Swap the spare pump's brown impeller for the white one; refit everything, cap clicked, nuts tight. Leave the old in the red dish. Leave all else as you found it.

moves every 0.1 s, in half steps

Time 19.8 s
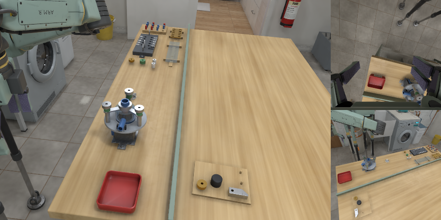C538 R427599354500600500484500599120e452563436

hold
R507488508500506500500
R520468523500516500500
R541460550500520500500
R565464576500522500500e496488583
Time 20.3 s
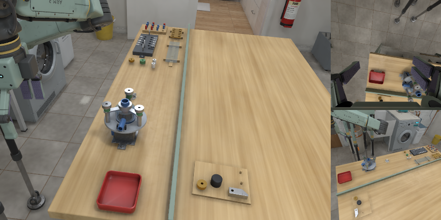C538 R433592361500600500495500600120e452563441

R579474594500520500500e489486602
R583480599500516500460e481486609
R585488601502514499500e480498601
R588492602502514499500e474498595
R585496599502512499500e471498585
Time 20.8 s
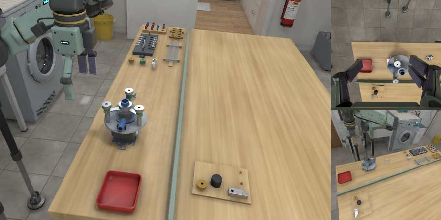C538 R456588388500600499510501599106e448561470

R575496589502508499500e474500569
R564498574502506499500e472490555
R544500551502506499500e476486537
R523500526e488494516
R509500510e496498506
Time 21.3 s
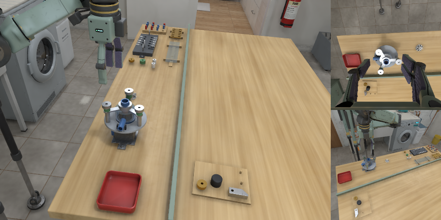C538 R468588403500600500516500599080e442560483

hold
hold
hold
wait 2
R496516487500528500460
R491534473498560501460e513518489
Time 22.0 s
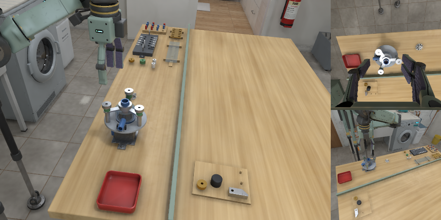C538 R468589402500600500523500597079e442561482

R491548471500580500460e513518489
R492550475500586500460e518532492
R494552481498590501500e519538494
R497552490500584500500e508524504
R499546496499552498500e502516508
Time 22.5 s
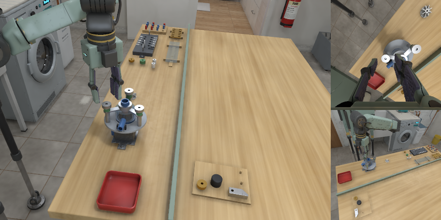C538 R466603396500600500586500552039e446568480

R499538498500518500461e502516508
R500524500
hold
hold
hold
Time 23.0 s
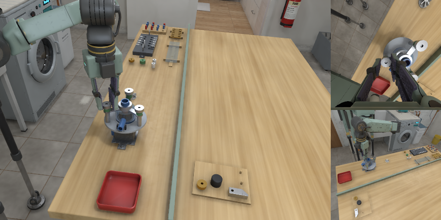C538 R466608396500600500589500545024e447570481

hold
R500500500500452500500
R500500500500404500500
R502500499499384498500
R502500499500382500500
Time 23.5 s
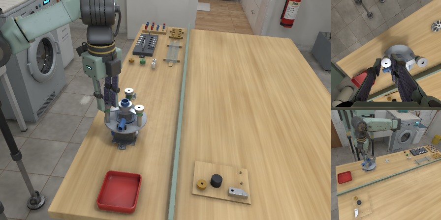C538 R466608396500600500551500586023e444565482

R500500500500386500500
R500500500500384500500e490480501
R500500500500384500500e502506499
R500500500500386500500e500500500
R500500500500386500500e500500500
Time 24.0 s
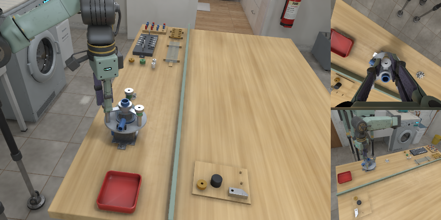C538 R466608396500600500448500585023e442560482

R500500500500384500500e497494499
R499500498500382500500e502504499
R499500498500382500500e502502499
R499500498500384500500e502502499
R499500498500386500500e498496501
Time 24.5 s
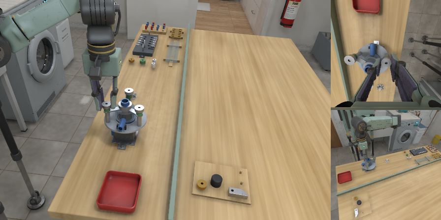C538 R466608396500600500400500493023e442560482

R499500498500382500500e500500500
R499500498498382501500e502504499
R499500498498384501500e499498498
R499500498500384500500e502504499
R499500498500382500500e498496501
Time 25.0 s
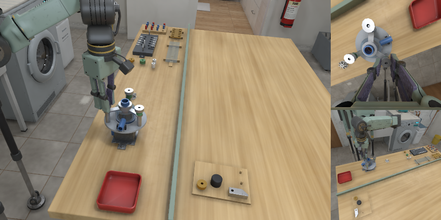C538 R466608396500600500461500408023e442560482

R501500497498384501500e500500500
R501500497500386500500e500498500
R501500497500382500500e502504499
R501500497500384500500e502504499
R501500497500382500500e502502499
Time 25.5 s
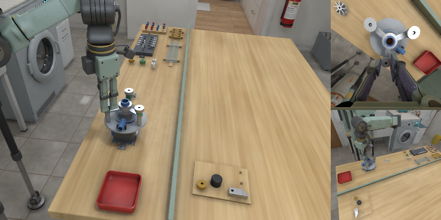C538 R466608396500600500564500423023e442560482

R501500497500384500500
R501500497500390500500
R501500497500432500500e487476498
R501500497500476500500
hold
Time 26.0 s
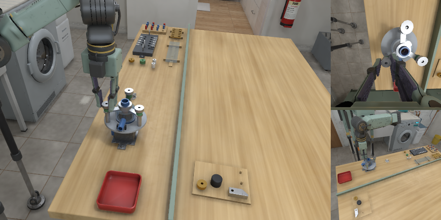C538 R466608396500600500599500486023e439555482

hold
R502500499500500500510
R502500499500500500509
hold
hold
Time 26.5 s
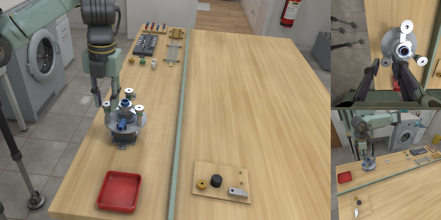C538 R466608396500600500599500486032e439555482

R500500500500510500500
R500500500500550500500
R500500500500592500500
R500500500500612500500
R500502500500614500500e524548496
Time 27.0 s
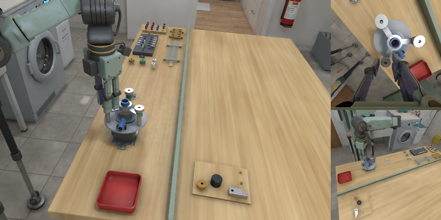C538 R466608396500600500568500426032e442561482

R500500500500614500500
R500500500500616500500
R500500500500616500500e504512501
R499500498499618498500e500500500
R500500500499614498500e498496501
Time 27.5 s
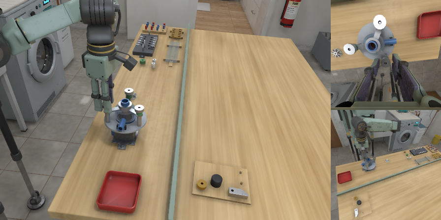C538 R466608396500600500466500406032e446568482

R500502500500616500500
R500500500500616500500e500500500
R500500500500614500500e500500500
R500500500500616500500e496492501
R500502500500616500500
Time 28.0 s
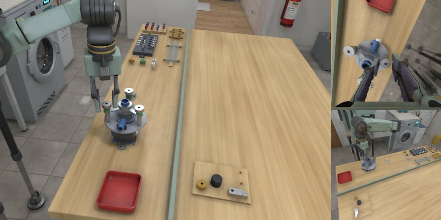C538 R466608396500600500401500487032e446569481

R501500502500614500500e498494501
R500500500500614500500
R500498500499614498500e497492499
R500500500500614500500e499498498
R500500500500618500500e496492501
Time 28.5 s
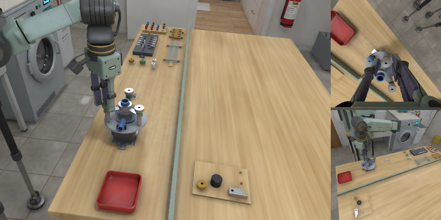C538 R466608396500600500442500581032e446569482

R499500498500616500500
R500500500500616500500e498496501
R500500500500618500500e500500500
R501500502499616498500e497494503
R500500500500610500468
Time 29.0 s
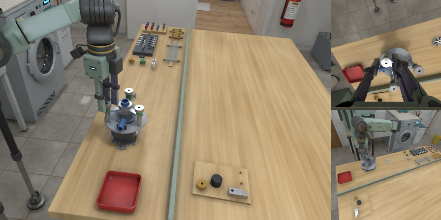C538 R466608396500600500545500589032e446568482

R500500500500566500500e503506497
R499500498500522500500
R500500500500504500500
R500500500500492500500
R500500500500452500500
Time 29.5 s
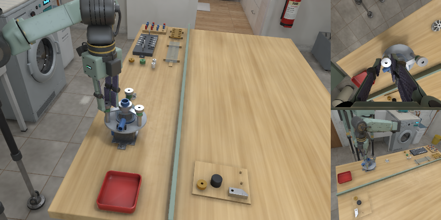C538 R466608396500600500556500583024e446569481

R500500500500408500500
R498500501500388500500
R498500501500384500500
R498500501501382502500e490478501
R497500499501382502500e494486500
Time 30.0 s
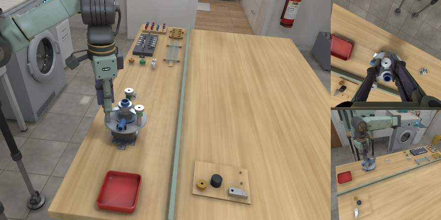C538 R467608396500600500456500590023e442561482

R497500499500382500500e499498498
R497500499500380500500e500500500
R497500499498384501500e502502499
R499500498498382501500e504506499
R499500496498382501500e500500500
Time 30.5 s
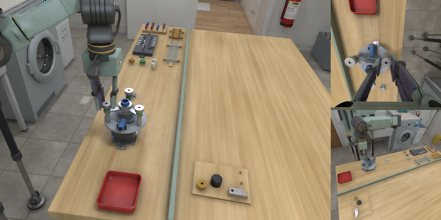C538 R466608397500600500400500499023e442560482

R499500496498382501500e502506499
R499500496498384501500e501502497
R501500496498386501500e502504499
R501500496498384501500e499496498
R501500496500382500500e502502499
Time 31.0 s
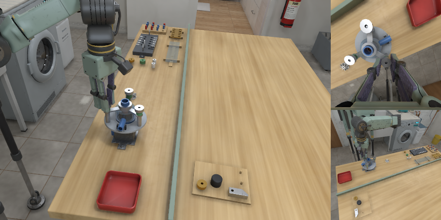C538 R466608397500600500456500410023e442560482

R501500496500382500500e502502499
R501500497499382498500e500500500
R501500497499384498500e502504499
R503500497500382500500e500498500
R503500497500382500500e502504499
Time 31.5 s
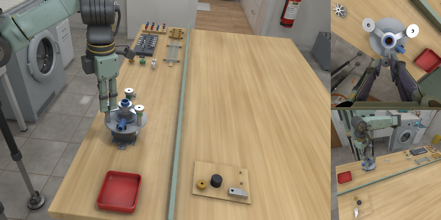C538 R466608396500600500561500420023e442560482

R503500497499382498500e496492499
R504500499499384498500e487476500
R502500499500390500500e494488500
R502500499500432500500
Re502502499
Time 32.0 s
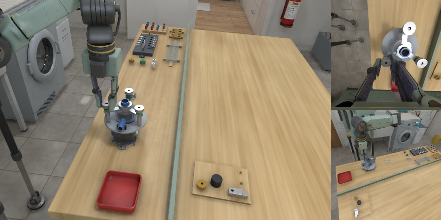C538 R466608396500600500600500493023e441558482

R502500499500496500500
hold
hold
R502500499500500500510
R502500499500500500509
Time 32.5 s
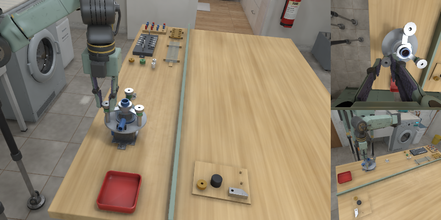C538 R466608396500600500600500494026e441558482

hold
hold
R500500500500510500500
R500500500500550500500
R500500500500594500500e519540500
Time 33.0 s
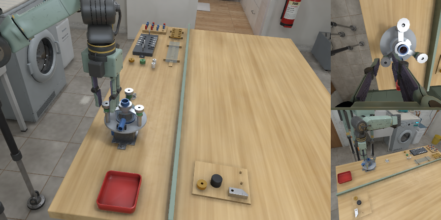C538 R466608396500600500595500468032e442559482

R500500500500612500500
R500500500499616498500
R500500500499616498500e512528498
R500500500500616500500e506512498
R500500500500618500500e501500497
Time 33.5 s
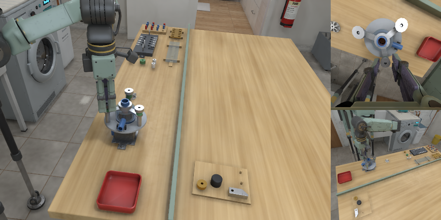C538 R466608396500600499515500401032e446568482

R500500500500618500500e500500500
R500500500500618500500e500500500
R500500500500618500500e500500500
R500500500499616498500e500500500
R500500500499618498500e500500500
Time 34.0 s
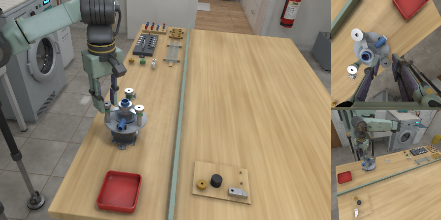C538 R466608396500600500418500442032e446568482

R500500500500616500500e500500500
R500502500500618500500e500500500
R500500500500616500500e500500500
R500500500500616500500e500500500
R500500500500616500500e500500500
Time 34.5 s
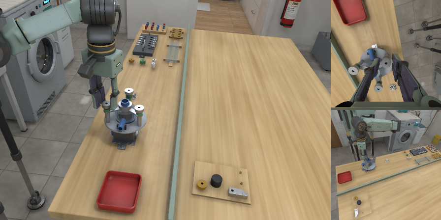C538 R466608396500600500411500546032e446568481

R500500500500620500500e500500500
R500500500500620500500e500500500
R500500500500618500500e500500500
R500500500500616500500e500500500
R500500500500616500500e500500500
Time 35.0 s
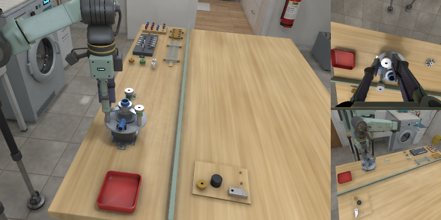C538 R466608396500600500502500600032e446568481

R500500500500618500500e500500500
R500500500500618500500e500500500
R500500500500618500500
R500500500500612500468
R500500500500570500500
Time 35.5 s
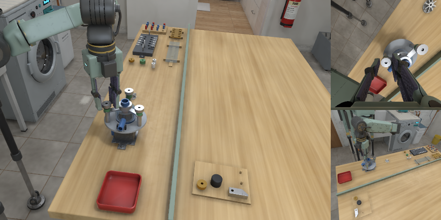C538 R466608396500600500588500548028e447572481

R500500500
R500500500499504498500
R500500500500492500500
R500500500500450500500
R500500500500408500500e485464507
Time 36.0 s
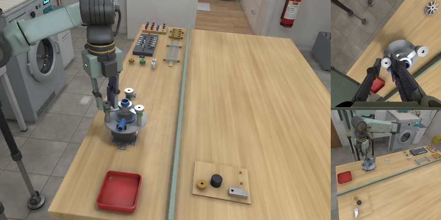C538 R466608396500600500576500565023e447572481

R500500500500388500500
R500500500500382500500
R500500500500382500500
R500500500500382500500
R500500500500384500500e491480499
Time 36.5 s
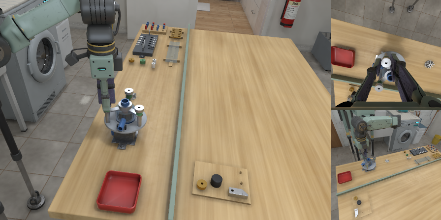C538 R466608396500600500476500597023e442560482

R500500500500384500500e502502499
R499500498501382502500e501500497
R499500498501382502500e502504499
R499500498500380500500e497494499
R499500498500384500500e500500500
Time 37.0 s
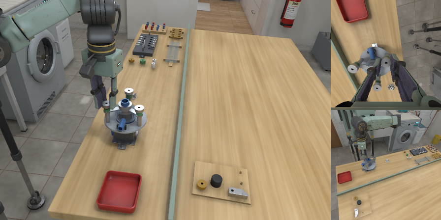C538 R466608396500600500403500522023e442560482

R499500498498384501500e498498501
R499500498498382501500e501502502
R499500498500384500500e502502499
R499500498500382500500e502502499
R499500496500384500500e504506499
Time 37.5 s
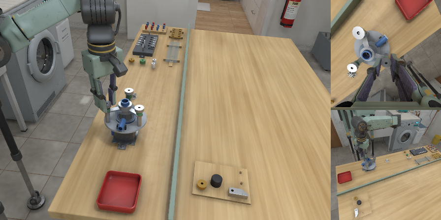C538 R466608396500600500436500423023e442560482

R499500496500380500500e500500500
R501500497500382500500e502504499
R501500497500384500500e497494499
R501500497499384498500e500498500
R501500497499382498500e500500500
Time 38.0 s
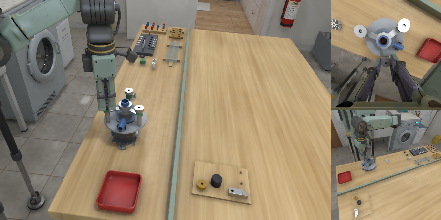C538 R466608396500600500540500408023e442560482

R501500497500382500500e502502499
R501500497500382500500e497494499
R501500497500382500500e497496499
R501500497500388500500
R502500499500432500500
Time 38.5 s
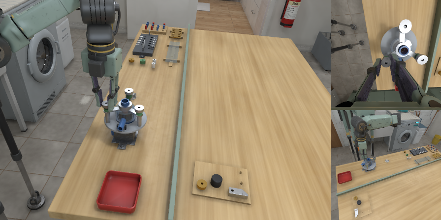C538 R466608396500600500599500488023e440557482

R502500499500476500500
hold
hold
R502500499500500500510
R502500499500500500509e504506501
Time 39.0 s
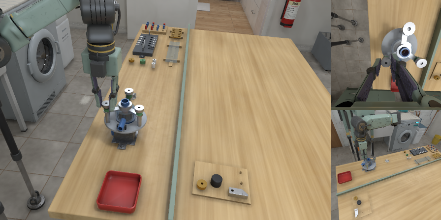C538 R466608396500600500600500492027e440556482

hold
hold
R500500500500508500500
R500500500500544500500
R500500500500582500500
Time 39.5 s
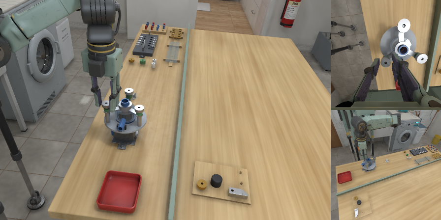C538 R466608396500600500595500470032e441558482

R500500500500602500500
R499500498500604500500e520544498
R500500500500604500500
R500500500500604500500
R500500500500604500500e503506501
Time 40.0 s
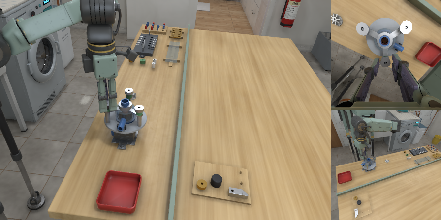C538 R466608396500600500528500404032e446569481

R500502500499602498500
R501500502499602498500e498496501
R500500500500604500500e498496501
R500500500500604500500e496488499
R500500500500602500500
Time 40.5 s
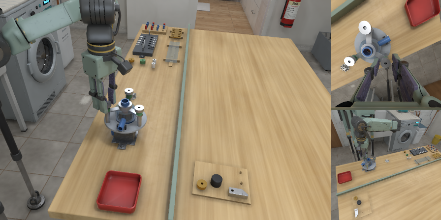C538 R466608396500600500436500423032e445568482

R500500500500604500500e500500500
R500500500500606500500e500500500
R500500500500604500500e502506499
R499500498500596500468e498496501
R500500500500558500500
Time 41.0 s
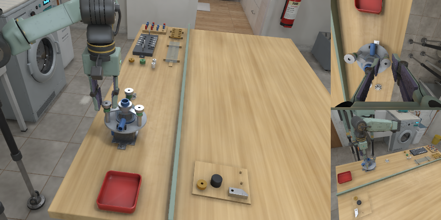C538 R466608396500600500400500504028e446568481

R500500500500520500500
R500500500
R500500500500492500500
R500500500500454500500
R500498500500414500500
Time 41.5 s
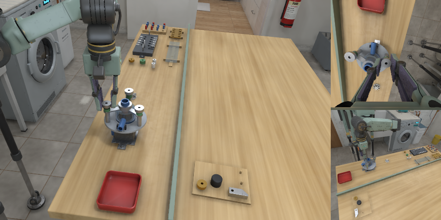C538 R466608396500600500401500485023e445566482

R498498501500392500500
R498498501500390500500
R497498499500390500500e492484501
R497496499500390500500e504506499
R499496498500392500500e503502497
